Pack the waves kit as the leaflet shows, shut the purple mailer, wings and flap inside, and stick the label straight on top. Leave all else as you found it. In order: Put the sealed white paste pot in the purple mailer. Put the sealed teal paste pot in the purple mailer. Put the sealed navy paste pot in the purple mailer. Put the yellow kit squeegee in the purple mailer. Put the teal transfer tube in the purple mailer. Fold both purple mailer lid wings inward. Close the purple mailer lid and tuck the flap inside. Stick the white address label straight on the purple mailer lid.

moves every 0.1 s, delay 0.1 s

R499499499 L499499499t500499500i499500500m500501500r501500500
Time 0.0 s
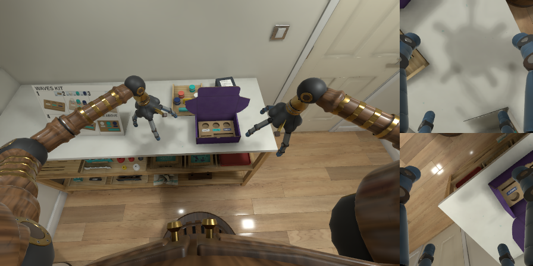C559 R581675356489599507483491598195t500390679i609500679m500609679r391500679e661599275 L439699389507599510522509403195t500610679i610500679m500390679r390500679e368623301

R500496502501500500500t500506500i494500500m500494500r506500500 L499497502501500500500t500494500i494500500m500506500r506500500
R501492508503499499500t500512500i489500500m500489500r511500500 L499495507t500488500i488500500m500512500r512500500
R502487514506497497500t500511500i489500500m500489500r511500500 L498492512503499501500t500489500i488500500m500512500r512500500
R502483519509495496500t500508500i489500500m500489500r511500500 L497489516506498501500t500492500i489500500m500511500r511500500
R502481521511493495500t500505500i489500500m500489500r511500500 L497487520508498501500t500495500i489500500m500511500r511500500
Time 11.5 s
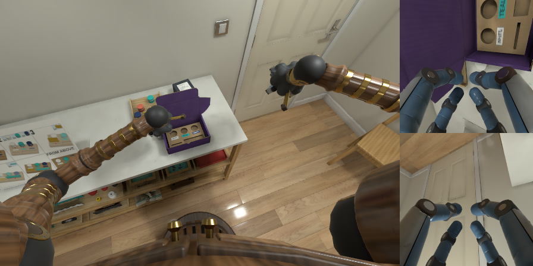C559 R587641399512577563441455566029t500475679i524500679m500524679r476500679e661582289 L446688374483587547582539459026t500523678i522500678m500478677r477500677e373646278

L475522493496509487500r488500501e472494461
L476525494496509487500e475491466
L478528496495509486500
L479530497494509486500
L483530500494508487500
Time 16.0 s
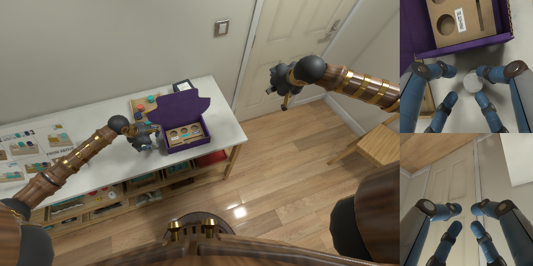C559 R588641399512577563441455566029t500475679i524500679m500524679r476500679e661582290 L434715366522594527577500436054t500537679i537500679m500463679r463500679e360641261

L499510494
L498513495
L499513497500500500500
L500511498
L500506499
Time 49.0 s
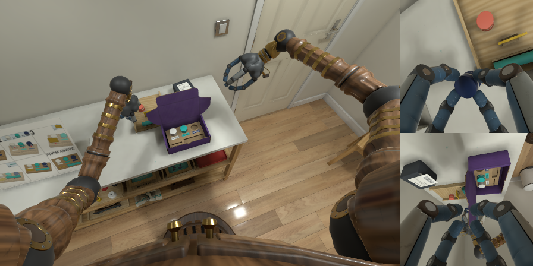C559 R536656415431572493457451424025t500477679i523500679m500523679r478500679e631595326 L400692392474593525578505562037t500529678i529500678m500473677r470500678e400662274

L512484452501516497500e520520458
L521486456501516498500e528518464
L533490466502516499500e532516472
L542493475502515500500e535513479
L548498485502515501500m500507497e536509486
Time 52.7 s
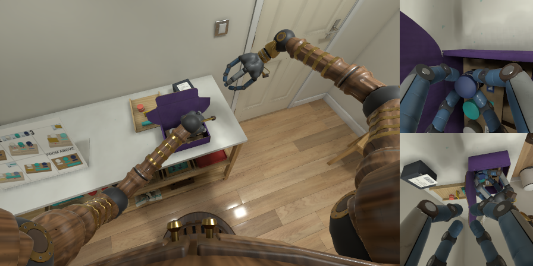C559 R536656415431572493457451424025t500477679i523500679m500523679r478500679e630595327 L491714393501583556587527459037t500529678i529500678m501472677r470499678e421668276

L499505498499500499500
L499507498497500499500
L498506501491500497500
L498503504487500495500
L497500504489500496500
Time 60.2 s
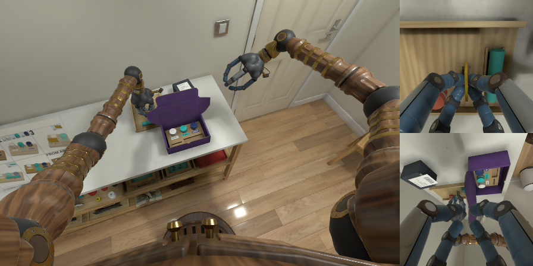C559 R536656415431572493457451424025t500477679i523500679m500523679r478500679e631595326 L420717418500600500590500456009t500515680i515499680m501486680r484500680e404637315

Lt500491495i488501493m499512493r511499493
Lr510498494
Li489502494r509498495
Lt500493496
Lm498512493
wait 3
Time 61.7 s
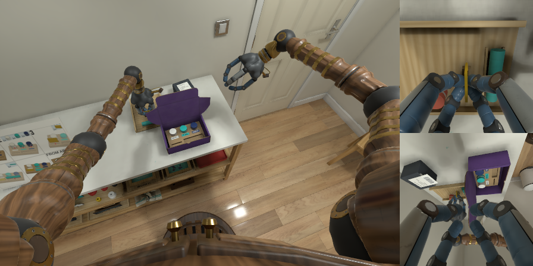C559 R536656415431572493457451424025t500477679i523500679m500523679r478500679e631595326 L420717418500600500590500456007t500514678i513499678m501487678r487501678e404637314

L494465490e486496497
L488460481
L484458474501500499500
L482459468502499499500
L483462463503499499500
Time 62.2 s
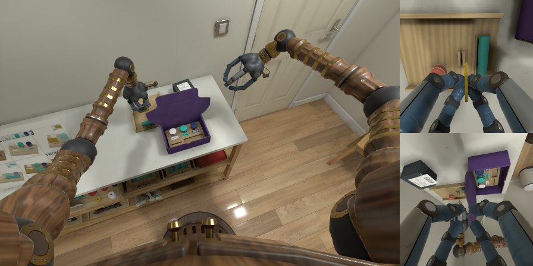C559 R536656414431572493457451424025t500477679i523500679m500523679r478500679e631595325 L416698412500600502590501456007t500514678i513499678m501487678r487501678e395640307

L486465459504500499500e485516468
L493470455504500499500i489505494r507495496e490518466
L500475452504500499500e498521466
L509482452503500499500e505521469
L515487455502500499500e503516473
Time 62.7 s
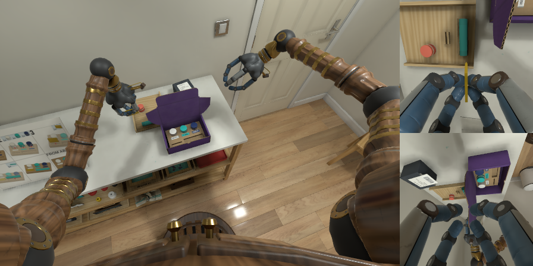C559 R536656415431572493457451424025t500477679i523500679m500523679r478500679e631595326 L411680390502599512590504457007t500514678i513499678m501487678r487501678e390652287

L525492459e496508478
L535497462500500499500e493503483
L544503471500500498500e491499491
L550508481499501497500e488492503
L551513490498501497500e485485515
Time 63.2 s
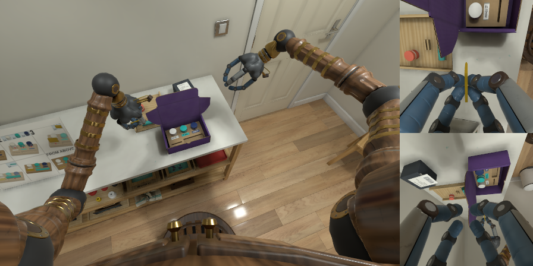C559 R536656415431572493457451424025t500477679i523500679m500523679r478500679e631596327 L426676370503598517590504458007t500514678i513499678m501487678r487501678e388658273

L552517496497501497500t501492495m497512493r507494496e485481524
L551520499496501496500e488478530
L549522501496500496500e501486528
L543528501496500496500e515499519
L538534500496501496500e521508510
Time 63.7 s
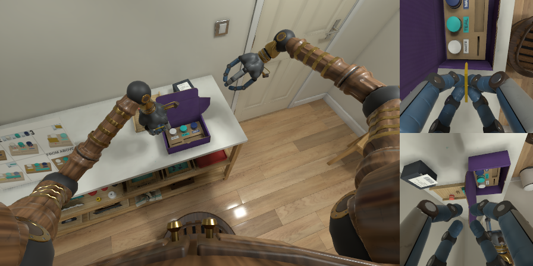C559 R536656415431572493457451424025t500477679i523500679m500523679r478500679e631595326 L454686368507599512590499457007t500513678i513499678m501487678r487501678e383649285

L526537498497501496500e518510501
L513539495497500497500e512510493
L504534495498500497500e508509491
L499526497499500498500t501492496i489506494e504506493
L498515498
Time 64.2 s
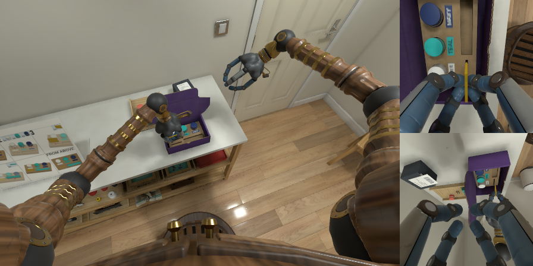C559 R536656415431572493457451424025t500477679i523500679m500523679r478500679e631595326 L466707367513599505590491456007t500513678i513499678m501487678r487501678e391654284

hold
hold
L499503498
L498507498501500499500
L498507499
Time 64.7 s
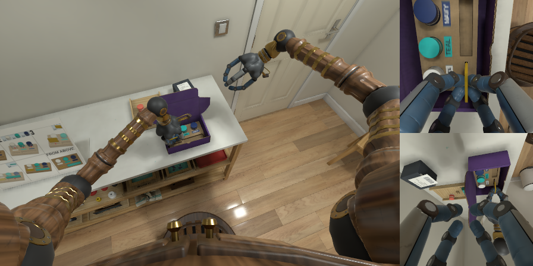C559 R536656415431572493457451424025t500477679i523500679m500523679r478500679e631595326 L466711366513599505590490457007t500514678i513499678m501487678r487501678e391656282

L498505499
L497504498
L496503497500500502500
L500504499497500508500
L505505501495500512500
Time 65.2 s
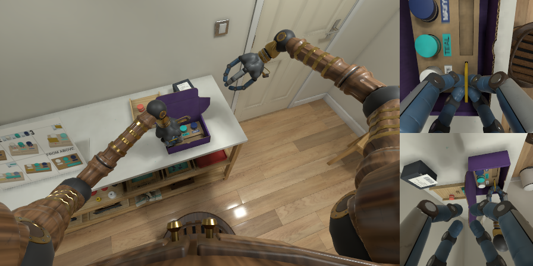C559 R536656415431572493457451424025t500477679i523500679m500523679r478500679e631595326 L465714366511599505590492457007t500514678i513499678m501487678r487501678e393655284

L505506502495500508500
L501507502495500502500
Lt501492495i489507494
Lt501494497i492504496m497509495r505496498
L499499498t500498499i497502499m499503498r502498499
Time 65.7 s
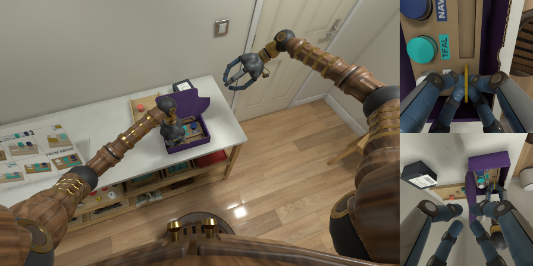C559 R536656415431572493457451424025t500477679i523500679m500523679r478500679e631595326 L466717367502600496590497457007t500514678i513499678m501487678r487501678e396653290

Lt500501500i501500500m500499500r499500500
Lt500501500i501500500m500499500r499500500
Lt500502500i502501500m500498500r498499500
Lt500502500m499498500r497499500
Li502501500
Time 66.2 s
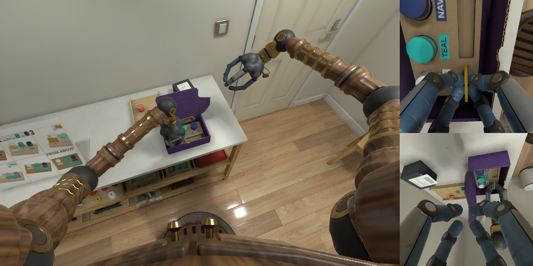C559 R536656415431572493457451424025t500477679i523500679m500523679r478500679e631595326 L466717367502600497590497457012t500516679i516499679m502485679r485501678e396653290

Li501501499
hold
Lr501500500
hold
hold
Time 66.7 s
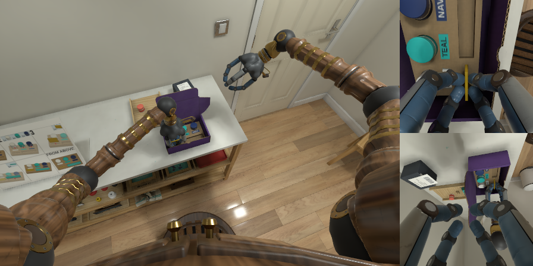C559 R536656415431572493457451424025t500477679i523500679m500523679r478500679e631595326 L466717367502600497590497457014t500517679i517500678m501484679r483501678e396653290

hold
hold
L498500499
hold
hold
hold
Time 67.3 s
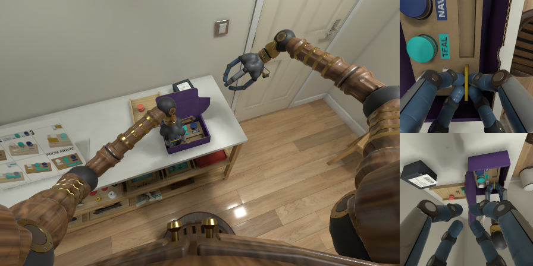C559 R536656415431572493457451424025t500477679i523500679m500523679r478500679e631595326 L466717367502600497590497457014t500517679i517500678m501484679r484501678e396653290

L498490499e497495507
L495479499
L484472498501500500500
L473470496503500500500i501500501m500499500r499500501
L461474494505500500500t500501500e474496482
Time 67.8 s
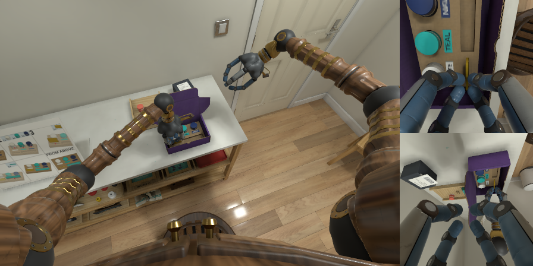C559 R536656415431572493457451424025t500477679i523500679m500523679r478500679e631595326 L461707367502600499590498457014t500517679i517500678m501484679r484501678e390651288

L454480491507500500500m499498500r498499500e470496474
L450486490507501500500e470497468
L449491491506501500500e473497467
L448495494505500501500e475495469
L449497497504500501500e477493473
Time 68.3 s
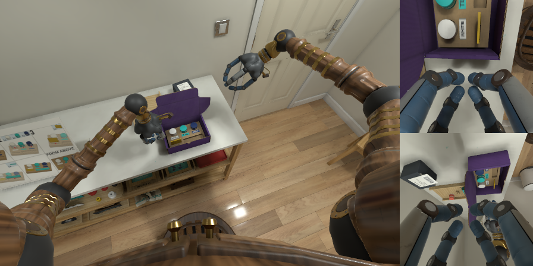C559 R536656415431572493457451424025t500477679i523500679m500523679r478500679e631595326 L439699364502599511590502456017t500518679i518500679m500482679r482500678e377651273

L450500503503500500500e480491480
L451501511503500500500e483490489
L457503522e488489504
L465505532e493487519
L474506540e497485532
